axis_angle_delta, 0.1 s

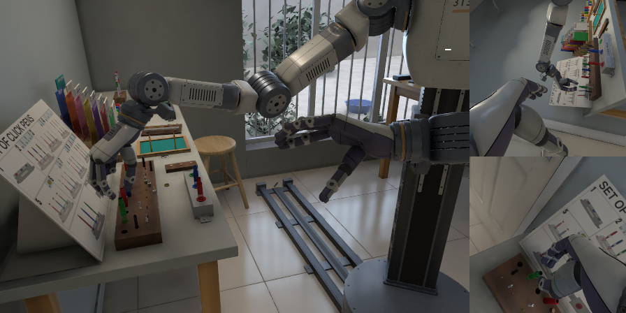R 573 -686 111, 0 0 -100, 87 -49 0, 22, tips 15 28 124, 24 65 126, 6 66 125, -10 40 66, -22 39 59. L 563 -299 208, 48 -71 -52, 51 71 -49, 96, tips 15 12 123, 21 -106 124, 4 -106 125, -13 -107 122, -28 -104 102. Base. Camera 1085 -207 453, -85 -35 -39, -36 93 -4

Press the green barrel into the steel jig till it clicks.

right position: 0.0 0.0 -1.2; gripper: 2.3; thumb: 0.0 0.1 0.0; index: 0.0 0.0 0.0; middle: 0.0 0.0 0.0; ring: 0.0 0.0 0.0; little: 0.1 0.0 -0.1
left position: 0.0 0.0 0.0
base: 0.0 0.0 0.0
